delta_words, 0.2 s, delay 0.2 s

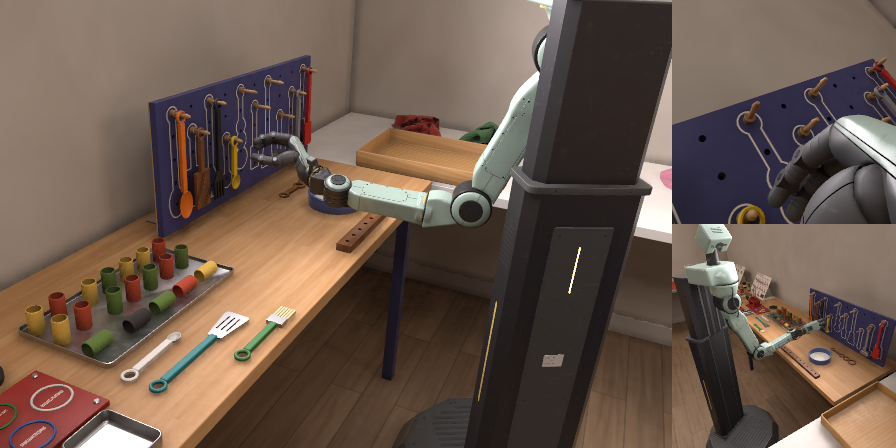R -183 552 1658, -99 7 14, 9 -45 89, 29, tips 20 32 149, 30 80 150, 8 80 150, -13 48 80. Base. Camera 744, 2 42 91, 100 -5 0

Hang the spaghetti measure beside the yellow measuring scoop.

R right 20 down 35 away 59 tipaway 9 ccw 13 tipright 15 open 1t500500500r500500500 B500500500
